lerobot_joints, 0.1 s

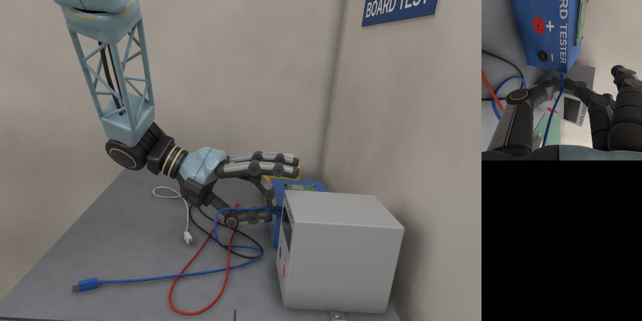R joints 43 81 41 105 -161 82 140, 823 -247 94, 70 -62 -36, 28 -24 93, 1, tips 0 -13 175, 30 95 176, 0 11 177, -30 95 176. Torso joints 682. Camera 413 -744 378, 55 79 -29, 83 -55 7
{"j1.pos": 42.6, "j2.pos": 81.3, "j3.pos": 41.3, "j4.pos": 105.4, "j5.pos": -161.3, "j6.pos": 81.7, "j7.pos": 139.5, "grip.pos": 0, "thumb_x.pos": 0.0, "thumb_y.pos": -13.3, "thumb_z.pos": 175.1, "index_x.pos": 30.3, "index_y.pos": 95.0, "index_z.pos": 176.2, "middle_x.pos": 0.0, "middle_y.pos": 10.7, "middle_z.pos": 177.5, "ring_x.pos": -30.3, "ring_y.pos": 95.0, "ring_z.pos": 176.4, "t1.pos": 681.6}

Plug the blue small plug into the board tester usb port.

{"j1.pos": 39.6, "j2.pos": 78.4, "j3.pos": 35.6, "j4.pos": 106.6, "j5.pos": -163.8, "j6.pos": 79.0, "j7.pos": 144.7, "grip.pos": 0, "thumb_x.pos": 0.0, "thumb_y.pos": 0.0, "thumb_z.pos": 169.1, "index_x.pos": 30.3, "index_y.pos": 94.9, "index_z.pos": 176.3, "middle_x.pos": 0.0, "middle_y.pos": -10.4, "middle_z.pos": 166.9, "ring_x.pos": -30.3, "ring_y.pos": 94.9, "ring_z.pos": 176.5, "t1.pos": 682.2}
